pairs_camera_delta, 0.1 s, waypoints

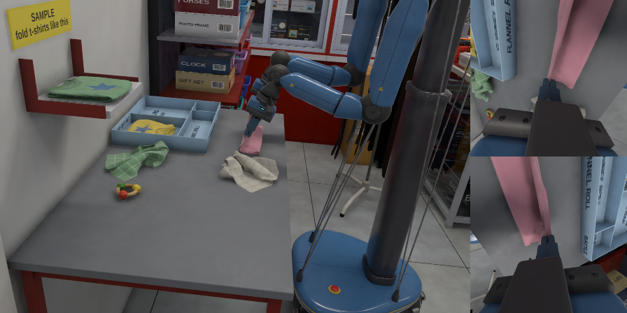R 70 -177 1630, -43 80 42, -90 -42 -12, 2. L 46 -85 1452, -43 80 43, 90 42 12, 2. Base. Camera 1443, 7 -90 -43

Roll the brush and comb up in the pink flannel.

R: position x=+21 y=+18 z=+8 rotation rx=+0.7 ry=-3.0 rz=+6.3 grip=-2 | L: position x=+23 y=+19 z=+6 rotation rx=+0.3 ry=-3.0 rz=+6.3 grip=-2 | base forward=-1 left=+0 turn_left=+0.0
